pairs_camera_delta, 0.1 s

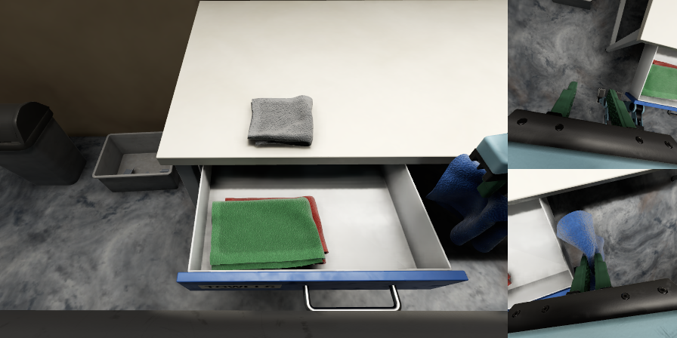R 395 32 395, 25 55 80, 97 -14 -20, 9. L -339 -12 264, 0 41 91, 100 1 0, 49. Base. Head 0 56. Camera 1201, 0 -56 -83

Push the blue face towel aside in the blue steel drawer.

R: position x=+1 y=+11 z=+16 rotation rx=+0.3 ry=+0.5 rz=-0.7 grip=-4 | L: position x=+0 y=+0 z=+0 | head pan=+0.1 tilt=+0.0
